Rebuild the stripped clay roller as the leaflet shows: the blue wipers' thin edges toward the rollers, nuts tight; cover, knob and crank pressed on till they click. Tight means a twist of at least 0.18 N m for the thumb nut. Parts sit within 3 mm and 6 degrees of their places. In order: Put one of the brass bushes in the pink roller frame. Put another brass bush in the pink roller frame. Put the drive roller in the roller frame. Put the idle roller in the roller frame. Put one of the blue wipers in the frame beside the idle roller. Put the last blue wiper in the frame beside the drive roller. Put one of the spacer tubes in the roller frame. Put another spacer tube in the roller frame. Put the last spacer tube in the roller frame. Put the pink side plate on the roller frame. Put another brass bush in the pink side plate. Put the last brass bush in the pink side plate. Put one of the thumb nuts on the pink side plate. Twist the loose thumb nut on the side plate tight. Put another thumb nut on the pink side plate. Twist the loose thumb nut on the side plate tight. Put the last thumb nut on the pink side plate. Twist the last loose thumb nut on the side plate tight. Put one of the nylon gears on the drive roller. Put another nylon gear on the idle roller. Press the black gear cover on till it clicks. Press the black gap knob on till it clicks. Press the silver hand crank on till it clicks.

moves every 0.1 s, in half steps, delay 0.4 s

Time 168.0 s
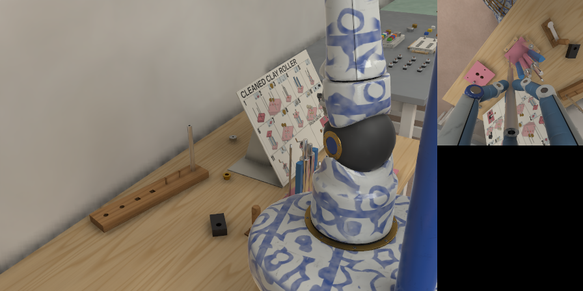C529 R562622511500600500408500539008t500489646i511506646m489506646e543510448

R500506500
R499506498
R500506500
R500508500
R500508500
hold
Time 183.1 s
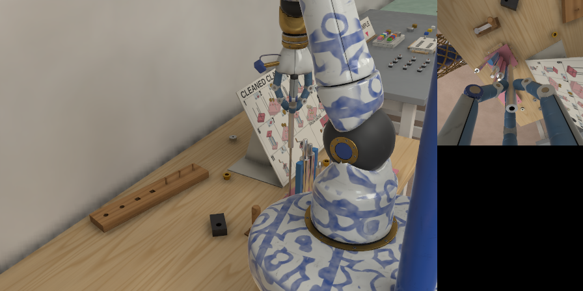C529 R537619517500600500512500599008t500489646i512507646m491505646e529513449

R500556500
R500568500
R500574500
R498576501
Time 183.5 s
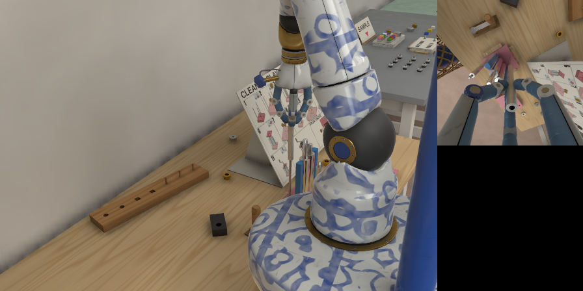C529 R537629518500600500512500599008t500489646i512507646m491505646e525516454

R498568501
R498554501
R500538500
R500526500
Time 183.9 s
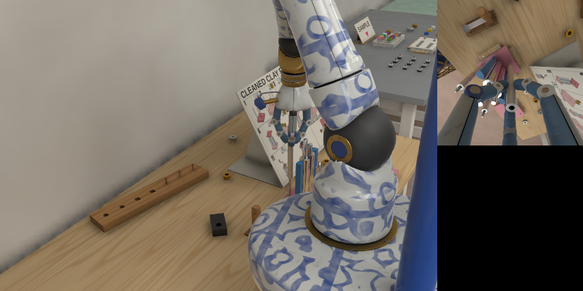C529 R537643518500600499512501599008t500488646i512507646m491504646e522521463

R500516500t500510495i487492492m513494492
Rt500508496i489493494m511495494
hold
hold
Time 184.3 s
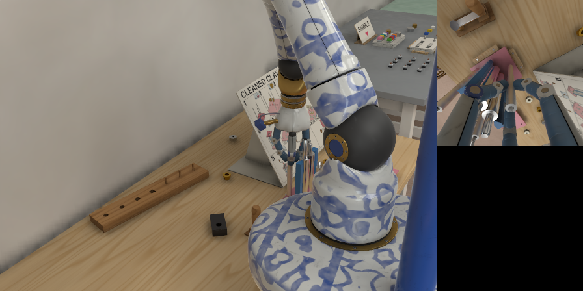C529 R537656518500600500512500599008t500488646i512507646m491504646e521527472

Rt500504498i494497497m506497497
Rt500501500i499500500m501500500
Rt500499500i501500500m499500500
Rt500499500i501501500m499501500
Rt500498499i502501499m499501499
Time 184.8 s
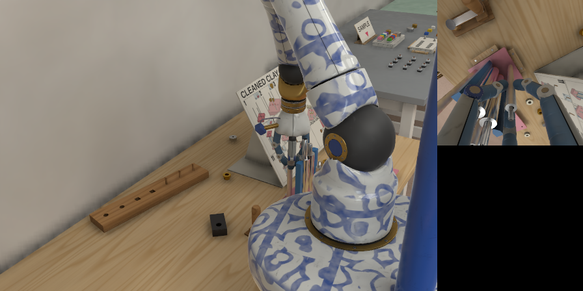C529 R537658518500600500512500599009t500488646i512507646m490504646e521528473

Rt500497499i502501499m498501499
Rt500496500i503502500m497502500
Rt500497500i502501500m497502500
Rm497502500
Rt500499500m498502500
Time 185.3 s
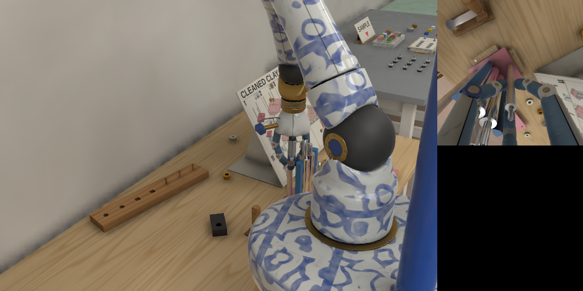C529 R537658518500600500512500599013t500486647i514508647m488505647e521528473

hold
hold
R500490500
R499478498
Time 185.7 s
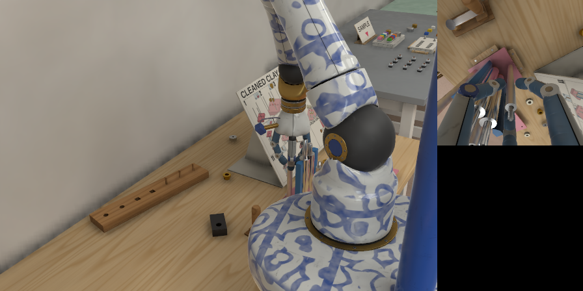C529 R537658518500600500512500599020t500482646i516510646m485507646e521528473

R499472498m500501500
R500468500
R501468502
R501468502
R500470500
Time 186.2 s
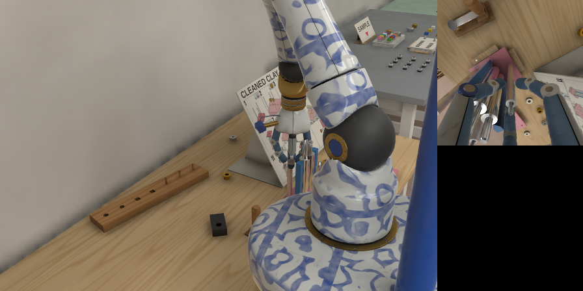C529 R537655517500600500512500599021t500482646i516510646m484509646e521527471

R500470500
R500470500
R498468501
R500468500
